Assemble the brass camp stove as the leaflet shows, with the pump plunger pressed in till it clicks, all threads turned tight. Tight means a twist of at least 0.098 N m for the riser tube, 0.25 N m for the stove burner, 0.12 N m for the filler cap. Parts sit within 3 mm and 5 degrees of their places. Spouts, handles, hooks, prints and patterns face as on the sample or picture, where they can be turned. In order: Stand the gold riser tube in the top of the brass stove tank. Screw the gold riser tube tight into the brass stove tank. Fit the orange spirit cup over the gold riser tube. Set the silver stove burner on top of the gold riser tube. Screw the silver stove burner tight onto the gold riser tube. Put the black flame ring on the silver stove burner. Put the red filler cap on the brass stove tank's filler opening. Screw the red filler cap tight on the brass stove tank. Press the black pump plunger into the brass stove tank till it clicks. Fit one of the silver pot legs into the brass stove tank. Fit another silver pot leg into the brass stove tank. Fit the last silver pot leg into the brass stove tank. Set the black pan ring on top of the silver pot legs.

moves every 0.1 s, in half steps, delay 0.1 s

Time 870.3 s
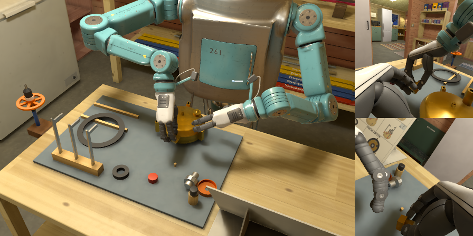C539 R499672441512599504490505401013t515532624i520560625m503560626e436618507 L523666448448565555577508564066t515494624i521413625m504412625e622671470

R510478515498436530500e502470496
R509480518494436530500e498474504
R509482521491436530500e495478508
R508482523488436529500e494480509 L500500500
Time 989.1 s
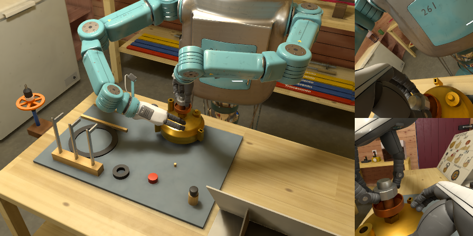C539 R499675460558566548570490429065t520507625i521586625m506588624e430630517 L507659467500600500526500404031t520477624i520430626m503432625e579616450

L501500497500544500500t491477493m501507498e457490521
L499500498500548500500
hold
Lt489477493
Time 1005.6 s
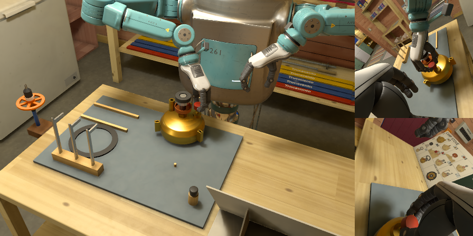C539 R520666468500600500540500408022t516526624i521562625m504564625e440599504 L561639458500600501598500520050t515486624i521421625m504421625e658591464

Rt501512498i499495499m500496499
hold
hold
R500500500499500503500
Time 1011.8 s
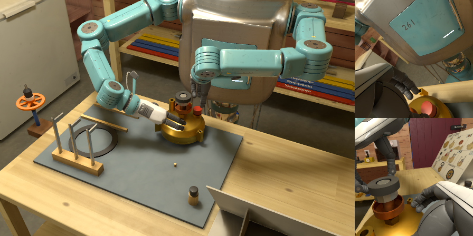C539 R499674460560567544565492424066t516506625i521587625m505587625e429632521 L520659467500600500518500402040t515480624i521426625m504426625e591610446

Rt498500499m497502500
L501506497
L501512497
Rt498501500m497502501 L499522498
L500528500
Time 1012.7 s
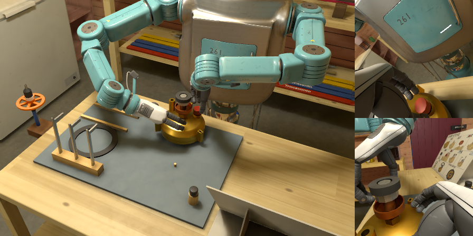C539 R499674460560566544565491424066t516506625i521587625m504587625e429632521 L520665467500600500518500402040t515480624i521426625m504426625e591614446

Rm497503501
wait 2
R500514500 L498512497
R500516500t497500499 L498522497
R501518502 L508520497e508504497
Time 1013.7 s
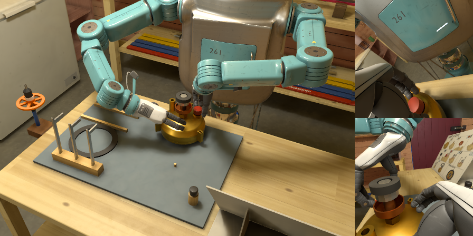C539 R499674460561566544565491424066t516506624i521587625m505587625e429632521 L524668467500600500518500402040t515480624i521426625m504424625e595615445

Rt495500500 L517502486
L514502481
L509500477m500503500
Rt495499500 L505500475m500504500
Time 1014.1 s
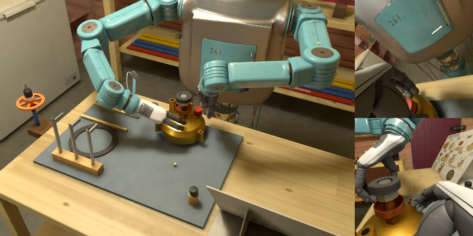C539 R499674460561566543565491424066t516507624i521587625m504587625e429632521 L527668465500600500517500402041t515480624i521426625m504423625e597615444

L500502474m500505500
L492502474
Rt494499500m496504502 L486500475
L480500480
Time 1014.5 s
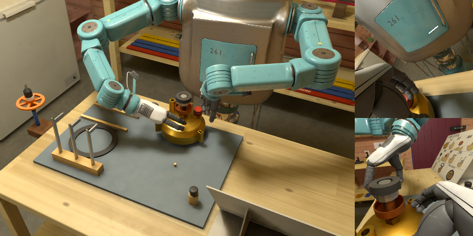C539 R499674460561567543565491424066t516506624i521587625m504587625e429632521 L528669460501600500517500402039t515480624i521426625m505428625e596616444

R499518503501500502500 L475502488
L472502494m499498500
L475500498m499496500e476494506
R501518502 L484488494m499495501e483486504
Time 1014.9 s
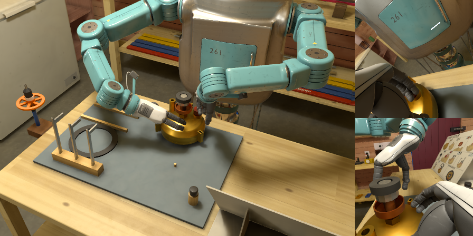C539 R499674460561566543564490424066t516507625i521587625m504587626e429632521 L523668457500600500518500402037t515480624i521426625m504430624e591616445

Rm497504500 L492476498m499495501
Rt493499499 L494480535m500498500
Rm497505500 L491494570
L489514557
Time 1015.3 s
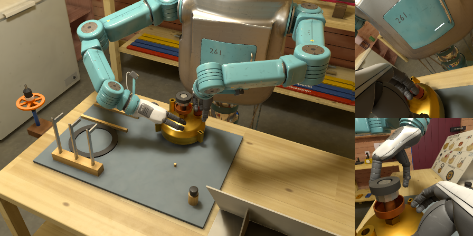C539 R499674460561566544565490424066t516507624i521587625m504587625e429632521 L521665464500600500518499402040t515480624i521426625m504425625e591614446

L491526520
L506522498e506506498
L518508498501500502500e518498495
Rt493498500 L522500497e524496494
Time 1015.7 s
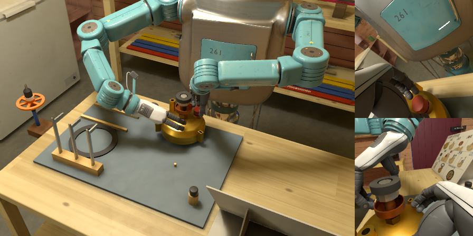C539 R499674460561566544565490424066t516507624i521587625m504588625e429632521 L522668467500600500518500402040t515480624i521426625m504425625e592615445

Rm497504501 L521502496
Rt492498499 L520502490
Rt492497499 L519502485
L514502481m500502500
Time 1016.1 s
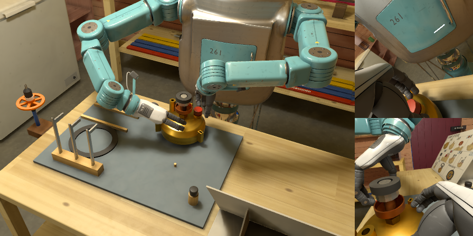C539 R499674460561566544565491424066t516507624i521587625m504588625e429632521 L526668466500600500518500402041t515480624i521426625m504424625e597615444

L510502479
L505500475
L500502474m500504500
Rt492497499 L492502474m500505500
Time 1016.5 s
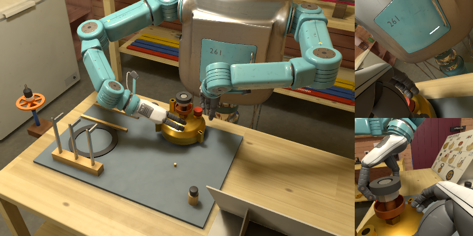C539 R499674460561566543564491424066t516507624i521587625m504587625e429632521 L528669462500600500517500401041t515480624i521426625m505423626e598616444

Rt491497499 L485502477
L478500481
L474500486m499499500
L472502494m499497500
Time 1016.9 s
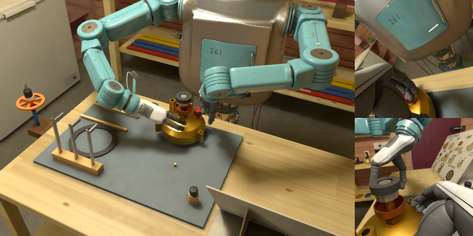C539 R499674460561566543564491424066t515506624i521587625m504587625e429632521 L525668458500600500517500402037t515480624i521426625m505430625e594616445

L475500498m499496500
L482488495m499494501e482486505
L492478498m499494501
L491482534m500498501
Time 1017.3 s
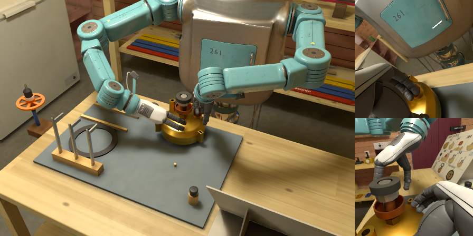C539 R499674460561566543564491424066t515507624i521587625m504587625e429632521 L522666457500600500517500402040t515480624i521426625m504426625e591614446

Rm498504501 L491494570
L492498558
L497500521
Rt491496500
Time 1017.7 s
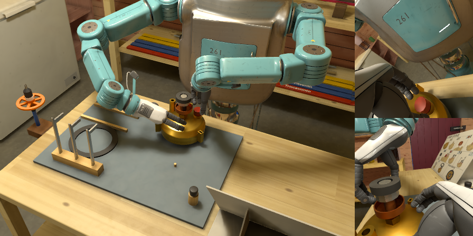C539 R499674460561566543564491424066t515507624i521587625m504588625e429632521 L521665467500600499518499402040t515480624i521426625m504425626e591614446

hold
Rt491496499
hold
Rt497500500i500498500m499500500
Rt499507500i499494500m500497500 L499502498
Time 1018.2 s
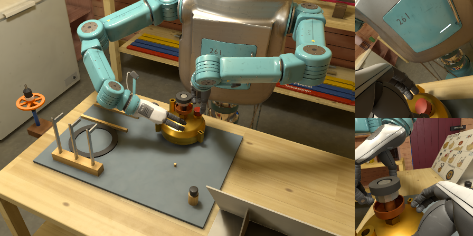C539 R499674460561566544564491424065t516507625i521587625m505588625e429632521 L521665467500600500518500402040t515480624i521426625m504425626e591614446

Rt500509500i499493500m500496500
Rt499507500i500496500m499497500
Rt498505500i500501500
Rt497503500m498497500
Rt497502500i500503500m498498500
Rt497501500i500503500 L498508497
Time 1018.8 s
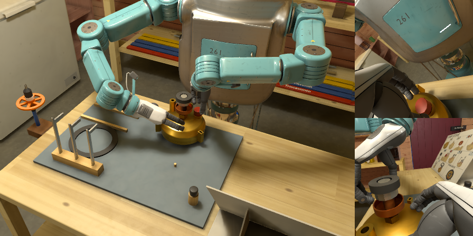C539 R499674460561567544565491424063t518508625i521583626m506588625e429632521 L520665467500600500518500402040t515480624i521426625m504425626e591614446

L497522495
Rt497500500 L502526496500502500500e500508500
Ri500501500m498499500 L513514498e512500497
L522502497
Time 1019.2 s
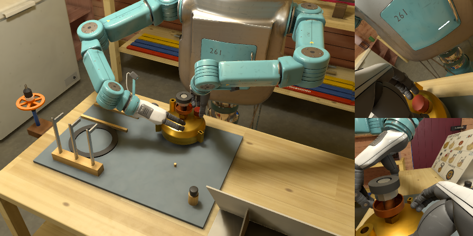C539 R499674460561566544565491424064t518507625i521586626m506588625e429632521 L521669467500600500517500401040t515480624i521426625m504425626e592615445

L525502498
L523502495
L520502490m500502499
L516500485m501503499
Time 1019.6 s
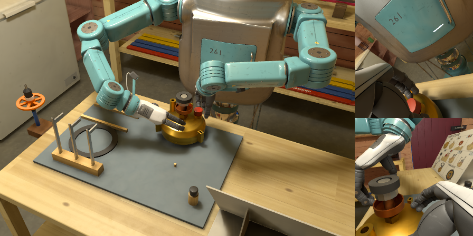C539 R499675460561567544565491424065t518508625i521586626m506588625e429632521 L526669466500600500517500401041t515480624i521426625m504423626e596616444

Ri500501500 L511500481
L506502477m500504499
L501502476m500505499
L495500474m499505499
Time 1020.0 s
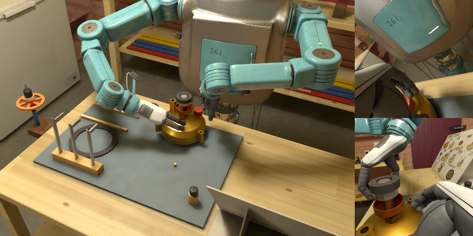C539 R499674460561567544565491424065t518507625i521587626m506588625e429632521 L528669462500600500516500401041t515480624i521426625m505424626e598616444

Ri500499500 L489500476m499504499
Rt497502500 L482500480
Rm498499501 L477500484m498500500
L475500490m499498501
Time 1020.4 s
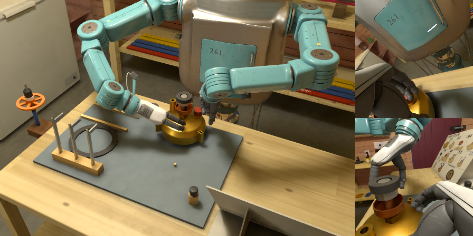C539 R499674460561567544565491424065t518507625i521586626m506588625e429632521 L526669458500600500517500401038t515480624i521426625m505430624e595616445

Rt497501500 L473502499m499497501e473494506
L480496499m499496501
L490482492m499494502
Ri500501500 L493476514m500496501
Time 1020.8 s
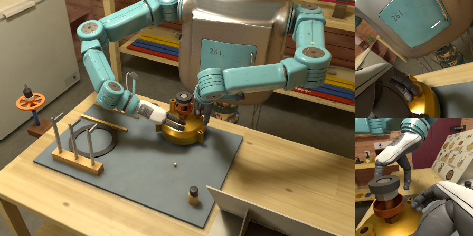C539 R499674460561566543565490424065t518507625i521586626m506588625e429632521 L522667456500600500517500401039t515480624i521426625m503427625e591615446

Rt497500500 L492486558m501499500
L490504569m501500500
L492522539e494506502
L500526507
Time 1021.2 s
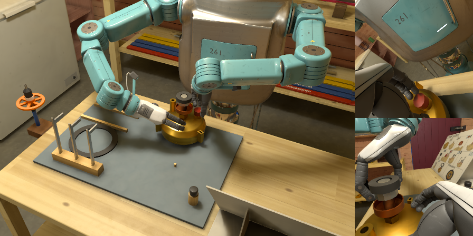C539 R499674460561567543565490424065t518507625i521587626m506588625e429632521 L520667467500600499517499401040t515480624i521426625m504425625e590615446

L513514498
Rt497501500 L522504497
L522500497
L522502493
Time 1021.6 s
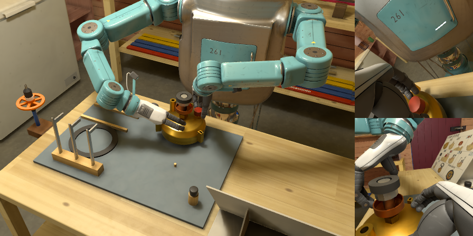C539 R499674460561566543564490424065t519507625i521587626m506588625e429632521 L524669467500600500517500401041t515480624i521426625m504424626e594616445

L520502490
L516500485m500503499
L511500481
L506502477
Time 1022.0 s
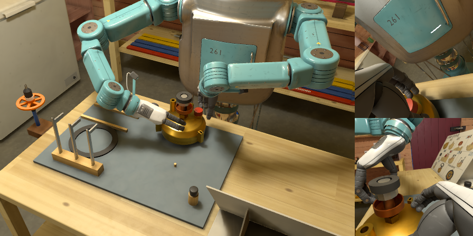C539 R499674460561567543564490424065t519507625i521587626m506588625e429632521 L527669465500600500517500401041t515480624i521426625m504423626e597616444

L502502475m500505499
L497500473
L488500474500498500500m499505499
L481500479m499503499
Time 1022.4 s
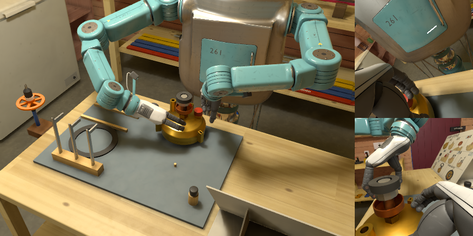C539 R499674460561567543564490424065t519507625i521587626m506588625e429632521 L528669459500600500517500401039t515480624i521426625m505428624e597616444

L477500484e474494505
Ri500499500 L475500490m499498501
L472502497
L479496497m499496502
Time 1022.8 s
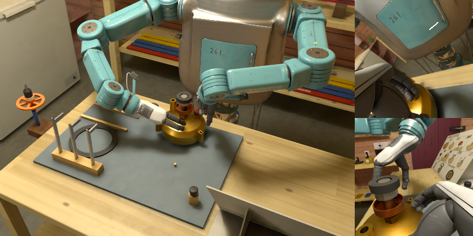C539 R499674460561566543564490424065t519507625i521586626m506588625e429632521 L524669457500600500517500401038t515480624i521426625m504430624e592616445

L490482492m499495502
L494478513
Ri500501500 L492486558m500499500
Rt496500500 L493496569e506492498
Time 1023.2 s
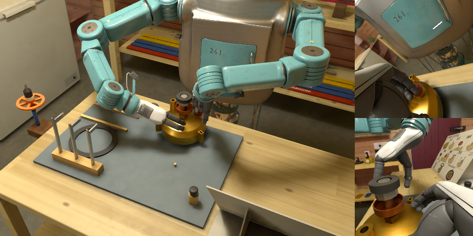C539 R499675460561566543564490424065t519507625i521586626m506588625e429632521 L521666459500600500517500401040t515480624i521426625m503426626e591615446

L496500541m501500499
hold
hold
Rt497501500i500499500
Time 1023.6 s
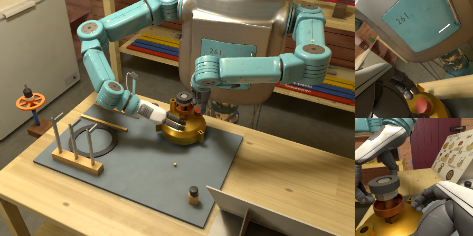C539 R499675460561566543564490424065t519507625i521587626m506588625e429632521 L521666467500600500517500401040t515480624i521426625m504426625e591614446

Rt497502500m498499500 L499504498
L497516495500502500500
L498526494
Rt496501500 L508520495500502500500
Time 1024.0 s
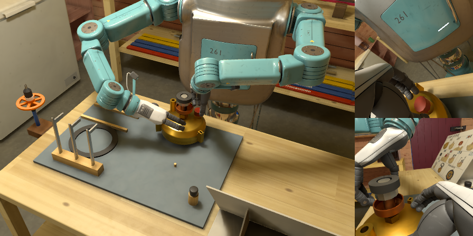C539 R499675460561566544565490424064t519508625i521586626m506588625e429632521 L521669466500600500516500401040t515480624i521426625m504426625e590615446

L519508497
Rt496500500 L523502499
Ri500501500 L524502496
L521500491m500502500
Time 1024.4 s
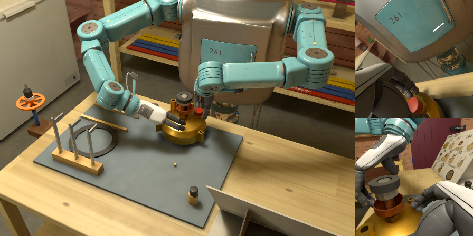C539 R499675460561566543564490424065t519508625i521586626m506588625e429632521 L525670466500600500516500401041t515480624i521425625m504423625e595616445

L517500486m500503500
L514500481m500504500
Rt496501500i500499500 L509502477e506494498
L504502473m500506499
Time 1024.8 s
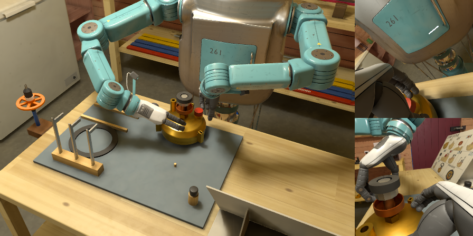C539 R499675460561566543564490424065t519508625i521587626m506588625e429632521 L528669463500600500515500401042t515480624i521425625m504421626e597616444

L499502472m500508499
L493502471m500510498
L486502471m499513498
Rt496500500 L480502473m499515497
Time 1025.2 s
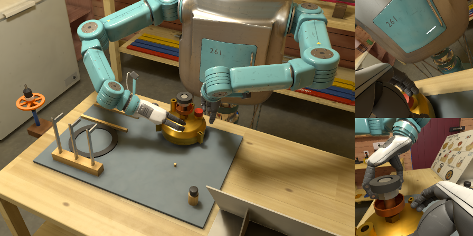C539 R499675460561567542564490424064t519508625i521586626m505588624e429632521 L528669460501600501514501401044t515481624i521425625m507417627e596616444

Ri500501500 L474500474m498517496
L478490474m496519495
L485478477m494520495
Rt497502500i500499500 L481480503m494519495
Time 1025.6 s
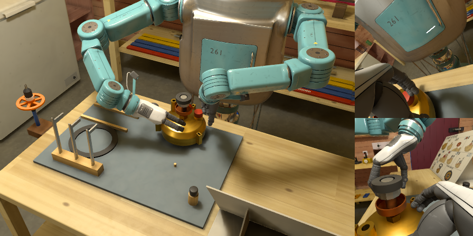C539 R499674459561567542563490423065t519508625i521587626m505588624e429632521 L526667456501600500513500401039t515481624i521426625m507427625e594615445

Rt497504500i500498500m499497501 L475490535m496510497e489488502
L477500556m500494502
L480500554m501489503
Rt496502500m498497501 L487500532m501490503
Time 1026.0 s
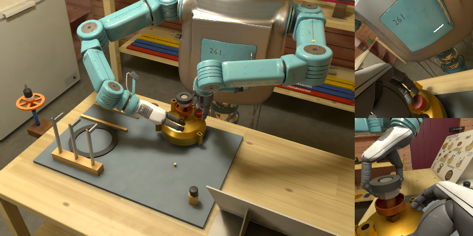C539 R499675459561567543564490424064t519508625i521585626m506589624e429632521 L521666466500600500516500401038t515480624i521426625m504429624e591614446

Rt496501500i500501500 L495500510
Rt496500500
Lm500499500
Rm498498501
L499502498500490500500t500495500i500505500m500505500
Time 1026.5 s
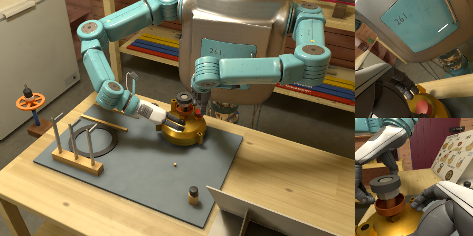C539 R499675459561567543564490424064t519508625i521586626m506589625e429632521 L521666466500600500516500401040t515480624i521426625m504426625e591614446

L497506499500472500500m500505500
Rt496501500 L497512499500458500500t500495500i500505500m500505500e535498491
Rm498497501 L500520500500454500500t500496500i500505500m500505500e539498491
L500520500501460502500t500496500i500505500m500505500e536500493
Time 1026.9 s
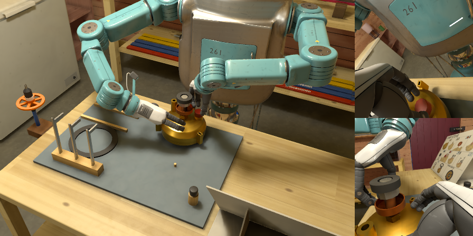C539 R499675459561566543564490424064t519508625i521586626m506589625e429632521 L521668467500600499541499409029t516475624i521431625m504432625e597614444

Ri500499500 L499518498501468502500t500496500i500505500m500505500
Rt497502500 L499514498500480500500t500501500i500502500m500505500
L499510498500494500500t501489497i500507498m500503499
L501506497500504500500t502476492i499514495m500506497
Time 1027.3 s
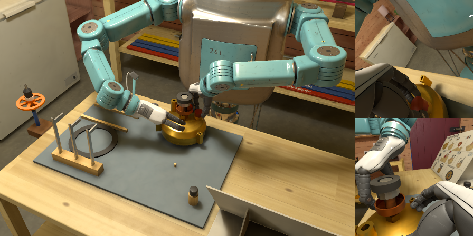C539 R499674460561567543564490424064t519508625i521585626m506589625e429632521 L520671467500600500554500416024t515474624i521435625m504436625e601614444

L501504497502508499500t503466486i499520492m501509495
Rt497501499i500501500 L499504498500516500500t503468488
L499502498500528500500t503469488i499520492m501511496
Rt497500500 L499502498500536500500
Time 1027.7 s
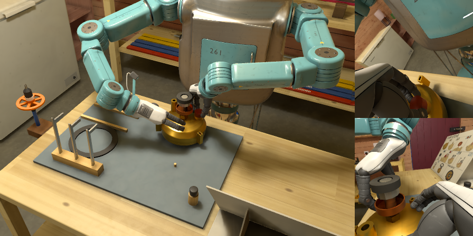C539 R499675460561567543564490424064t519508625i521585626m506589625e429632521 L521671466500600500544500410021t517471624i521435625m504436624e598615444

Rm498498501 L500502500500538500500
L500500500500530500500
Ri500501500 L502500499502516499500t497470488i500521492m500509497
Le494494502
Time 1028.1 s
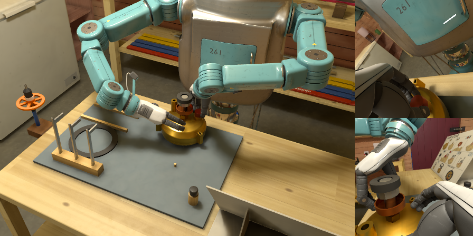C539 R499675460561566543564490424064t519508625i521586626m506589625e429632521 L520671466500600500526500403020t522471624i521435625m504438624e593617445

Rm498498500 L502500499500502500500
Rt496501499i500499500m498497500 Lt494470488i498521492
Rt496502499i500498500 L502500499500504500500
L502500499500520500500
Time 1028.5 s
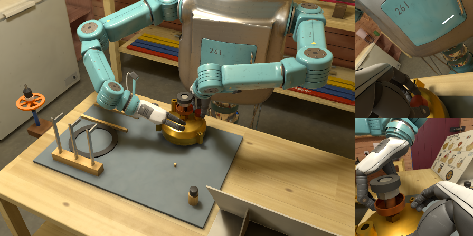C539 R499675460561566543564490424064t519508624i521585626m506589624e429632521 L521671466500600500523500403019t521470624i521435625m503437625e593616445

Rt496501500 L500500500500536500500
Ri500501500 L500500500502528499500t493471488m502509496
Rt496500500 L500500500502512499500
Rm498497501 L500500500500504500500t490471488
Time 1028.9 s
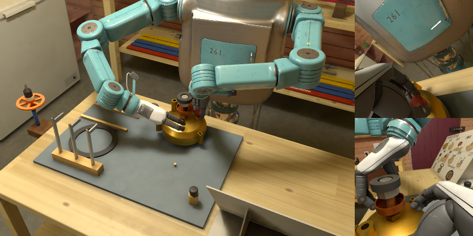C539 R499675460561566543564490424064t519508624i521585626m506589624e429632521 L520671466500600500509500400019t522470624i520435625m503438625e588617446

Ri500501500m498498501
hold
Rt496499500 L502500499500504500500t495485495i500511496m501504498
L502500499500506500500t501500500i500500501m500501500
Lt500501500i500499500m500499500
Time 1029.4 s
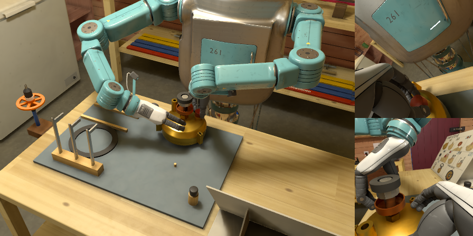C539 R499675460561566543564490424064t519508624i521586626m506589625e429632521 L520671466500600500507500400021t524471624i520433626m503437625e588617447

Lt499502500i500499500m500498500
L502500499500496500500t498502500i500499500m500498500
L500500500500488500500t499502500i500498500m500497500
L500500500500476500500t496507500i500494500m500492500
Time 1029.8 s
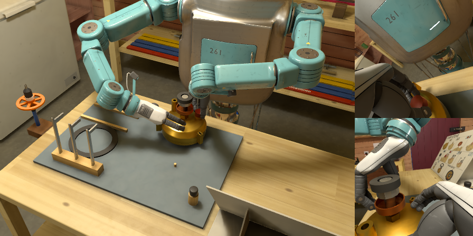C539 R499675460561566543564490424064t519508624i521586626m506589625e429632521 L521671466500600500510500401025t523474624i520432626m503434625e589617446

L500500500500460500500t494506501i501495500m501492500e538492489
L502500499501450502500i501498500m501495500
L502500499501448502500t496501500
L501500502502456499500
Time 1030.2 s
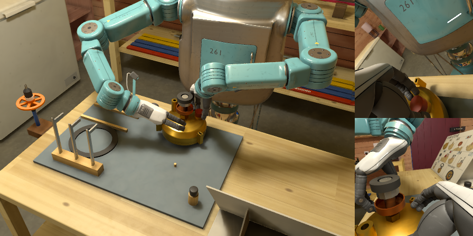C539 R499675460561566543564490424065t519508624i521586626m506589625e429632521 L521671466500600500542500409037t517479625i521428626m504427625e598616444

L501500502502470499500t498499500e524488496
L500502500500484500500t499500500
L499500498
hold
